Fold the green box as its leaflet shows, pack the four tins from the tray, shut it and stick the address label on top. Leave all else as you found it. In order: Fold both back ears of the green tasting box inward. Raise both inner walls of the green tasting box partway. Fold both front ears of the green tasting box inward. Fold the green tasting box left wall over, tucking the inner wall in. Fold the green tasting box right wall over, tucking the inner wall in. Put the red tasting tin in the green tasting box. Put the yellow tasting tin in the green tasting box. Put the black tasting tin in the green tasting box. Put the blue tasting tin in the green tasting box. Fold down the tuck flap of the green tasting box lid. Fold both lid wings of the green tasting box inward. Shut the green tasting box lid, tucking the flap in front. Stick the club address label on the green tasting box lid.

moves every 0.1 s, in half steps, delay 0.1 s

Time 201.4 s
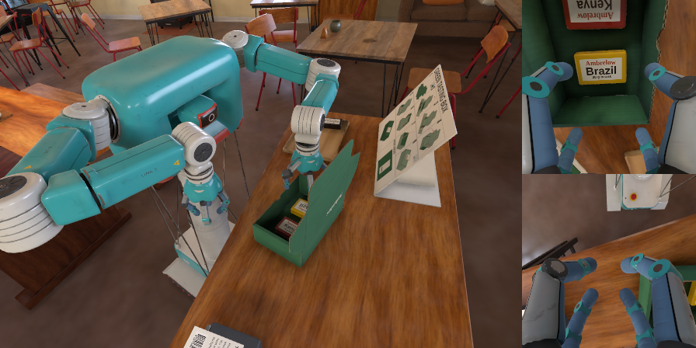C542 R454635371493600506599506510039t500474623i526500623m500526623r473500623e401575325 L520648407501600501400501494098t500556623i556500623m500444623r444500623e540601476

L533500596500530500500
L533500596500530500500
L533500596501530502500
L533500596501528502500
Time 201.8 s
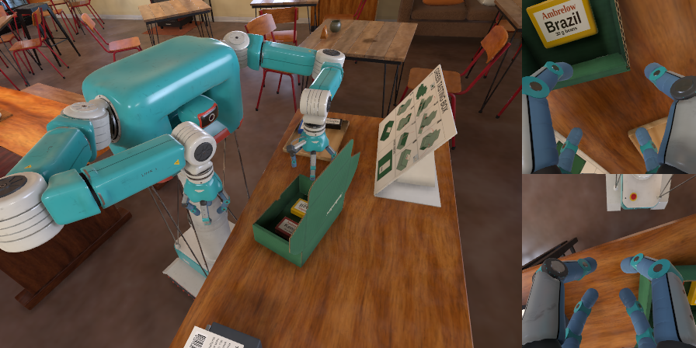C542 R455635371493600506599506510039t500474623i526500623m500526623r473500623e401575325 L528648428500600501401500516098t500556623i556500623m500444623r444500623e547601497

L534500595500528500500
L534500595500528500500
L533502596500530500500
L533500596500530500500
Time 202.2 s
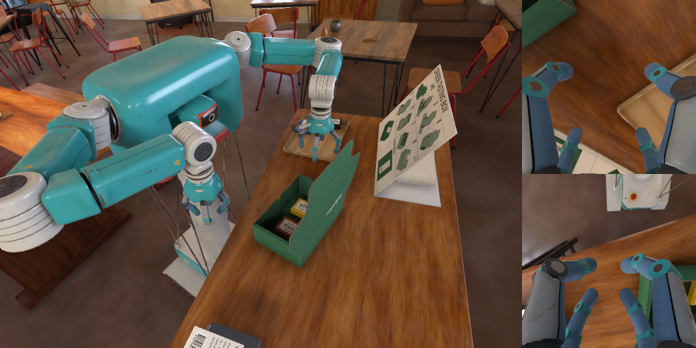C542 R455635371493600506599506510039t500474623i526500623m500526623r473500623e401575325 L535649450500600501407500537098t500556623i556500623m500444623r444500623e548599520

L533500596500528500500e476462602
L533500596502528499500
L533500596502530499500
L534500595500530500500
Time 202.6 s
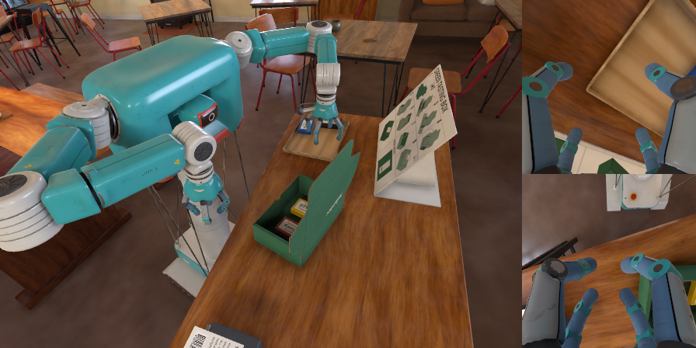C542 R455634371493600505599506510039t500474623i526500623m500526623r473500623e401575325 L542650471500600501417500556098t500556623i556500623m500444623r444500623e543591542

L533500596501528502500
L533500596500528500500
L534500598500530500500
L534502598500530500500
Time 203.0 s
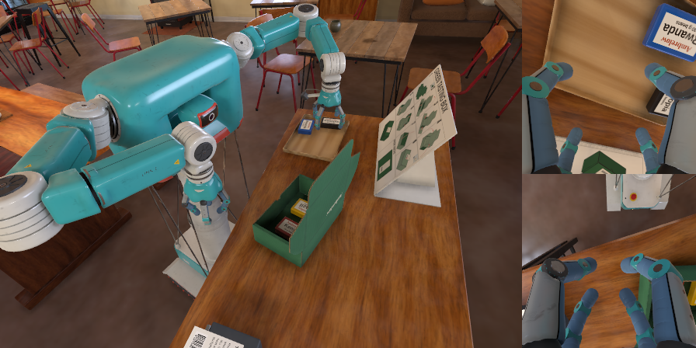C542 R455635371493600506599506510039t500474623i526500623m500526623r473500623e401575325 L549650492500600501432499573098t500556623i556500623m500444623r444500623e533580560

L533502596500530500500
L533500596502530499500
L525498575502524499500
L510498535
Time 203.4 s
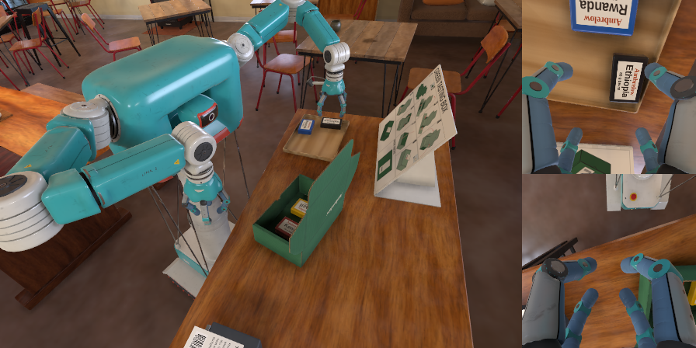C542 R455635371493600506599506510039t500474623i526500623m500526623r473500623e401575325 L557651513500600501450499586098t500556623i556500623m500444623r444500623e522568568

L502498508
hold
hold
L500538500
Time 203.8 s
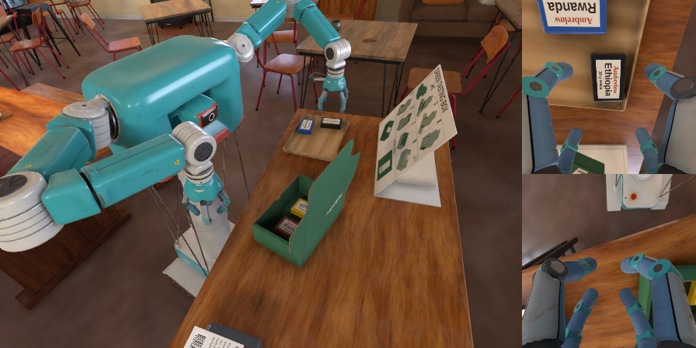C542 R455635371493600505599506510039t500474623i526500623m500526623r473500623e401575325 L558651517500600501454499589098t500556623i556500623m500444623r444500623e520566569

L501574502
L501572502
L498550501500498500500
L497530499
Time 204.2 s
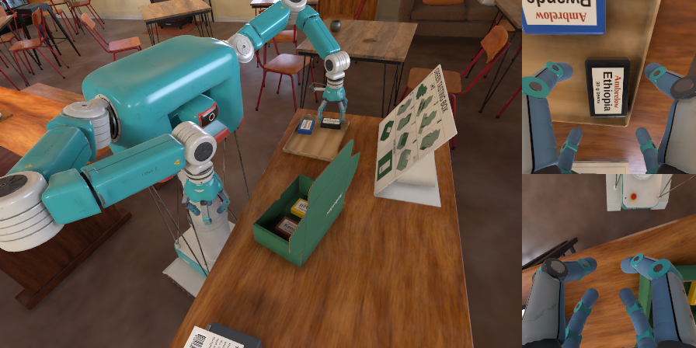C542 R455635371493600505599506510039t500474623i526500623m500526623r473500623e401575325 L559663517500600501454499589098t500556623i556500623m500444623r444500623e523573568

L498516496
L495506491
L493500488
L493498483
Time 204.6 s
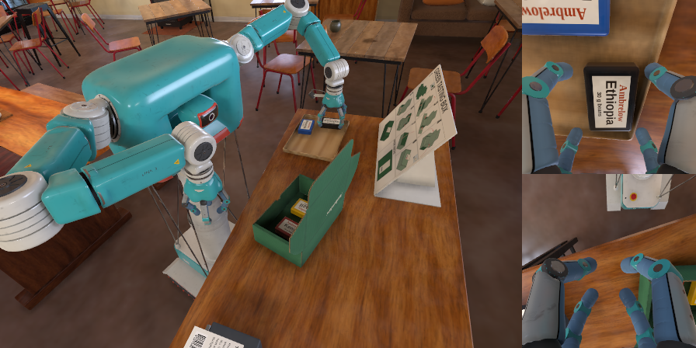C542 R455635371493600505599506510039t500474623i526500623m500526623r473500623e401575325 L558668516500600501453499588098t500556623i556500623m500444623r444500623e525577567

L495498482
hold
L498502496
L498506501
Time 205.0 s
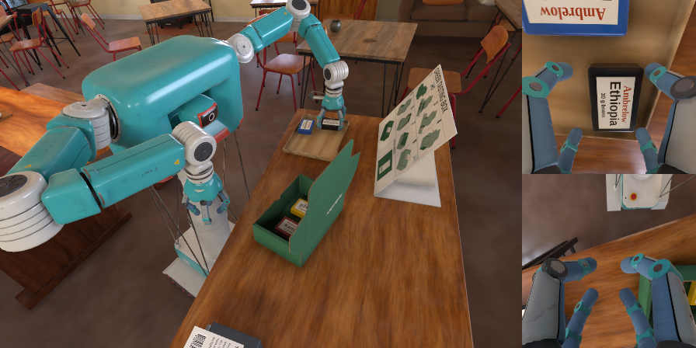C542 R455635371493600505599506510039t500474623i526500623m500526623r473500623e401575325 L558668513500600501453499588098t500556623i556500623m500444623r444500623e526578567

L498508501
L498504501
hold
hold
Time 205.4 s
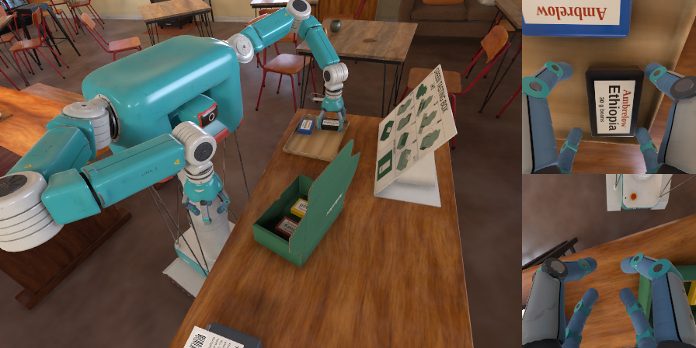C542 R455635371493600505599506510039t500474623i526500623m500526623r473500623e401575325 L557670513500600501453499588098t500556623i556500623m500444623r444500623e527579567

Lt500494500i495500500m500505500r504500500
Lt500486500i487500500m500513500r512500500
Li487500500m500513500r512500500
L500498500t500493500i489500500m500511500r512500500
Lt500508500i498500500m500501500r501500500
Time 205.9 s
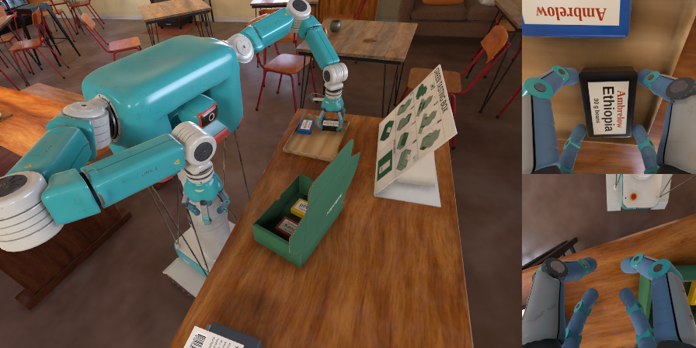C542 R455635371493600505599506510039t500474623i526500623m500526623r473500623e401575325 L557670513500600501453499588078t500545623i547500623m500454623r452500623e527579567

Lt500502500i491500499m500508499r508500499
Lt500493499i483500498m500516498r516500498
Lt500487499i478500496m500522496r523500496
L498496501i481500497
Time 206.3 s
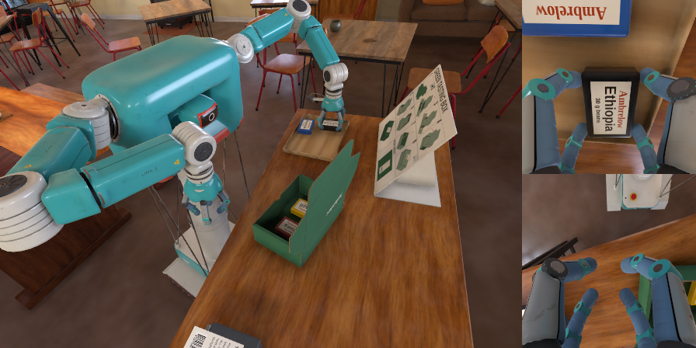C542 R455635371493600505599506510039t500474623i526500623m500526623r473500623e401575325 L557670513500600501453499588078t500548623i543500623m500457623r454500623e527579566

L498482501i482500497
L500464500
L500434500
L498410496500502500500
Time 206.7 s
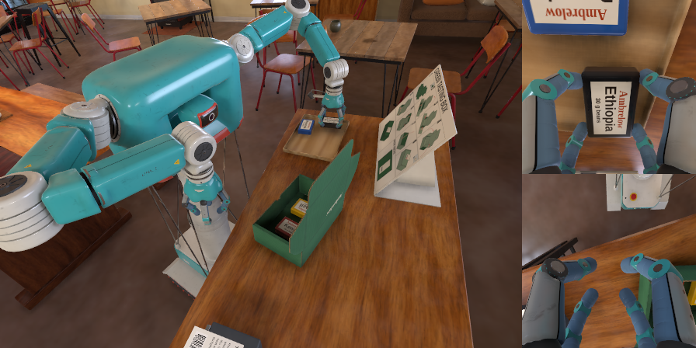C542 R455635371493600505599506510039t500474623i526500623m500526623r473500623e401575325 L557665513500600501453499588077t500547623i542500623m500457623r454500623e526577567

L492414482500506500500
L485434460500508500500
L475464434500506500500
L464486415498506501500e542542468
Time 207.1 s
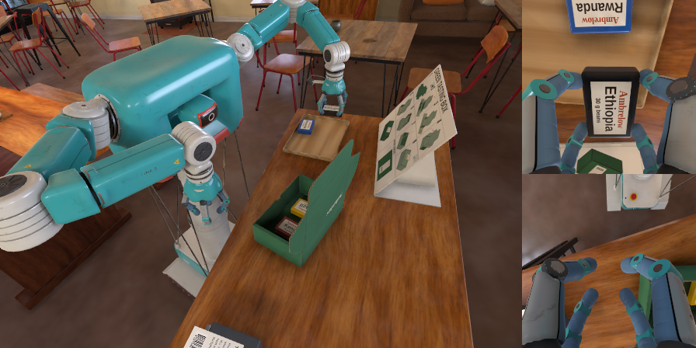C542 R454635371493600505599506510039t500474623i526500623m500526623r473500623e401575325 L555649507500600501457499590077t500547623i542500623m500457623r454500623e523570567

L461496405498508501500e552550453
L460498403500508500500
L460496403500506500500
L461496405500506500500m499520496
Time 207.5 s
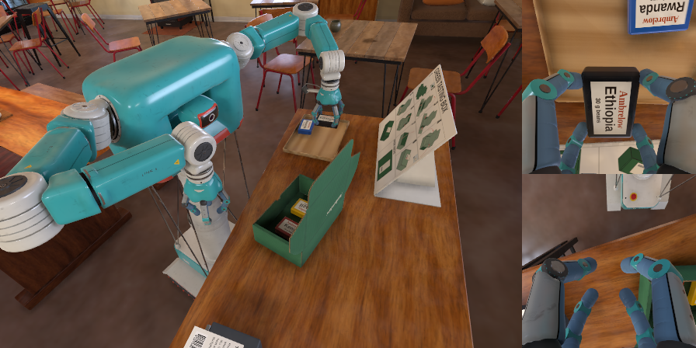C542 R455635371493600505599506510039t500474623i526500623m500526623r473500623e401575325 L547648486500600501462499592077t500547623i542500623m500457623r454500623e534581558

L459496406500508500500m499520496
L458496404498508501500m499520496
L461496405498506501500m498520496
L459496406500506500500m498520496
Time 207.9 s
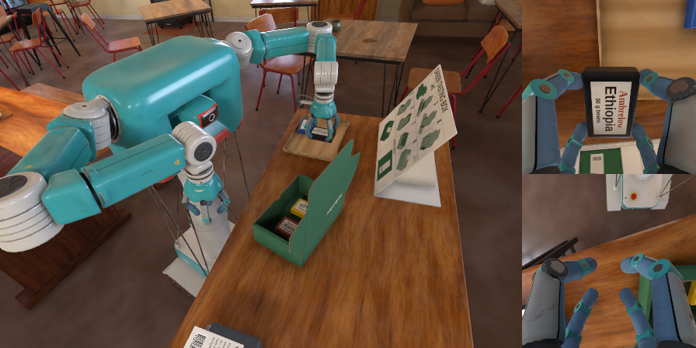C542 R455635371493600505599506510039t500474623i526500623m500526623r473500623e401575325 L539648465500600501467499594077t500547623i542500623m500457623r454500623e544592539

L459496406500508500500m498520496
L459496406500508500500m498520496
L460496408498506501500m498520496
L459496406498506501500m498520496
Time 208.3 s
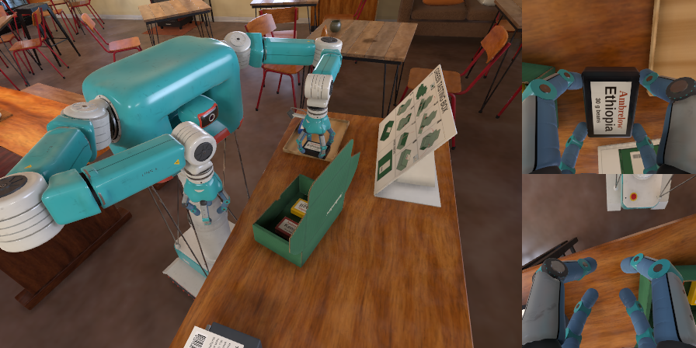C542 R455635371493600505599506510039t500474623i526500623m500526623r473500623e401575325 L530648444500600501472499596077t500547623i542500623m500457623r454500623e549599516

L461496405499508498500m498520496
L461496405499508498500m498520496
L460496408500508500500m498520496
L459494406500508500500m497520496
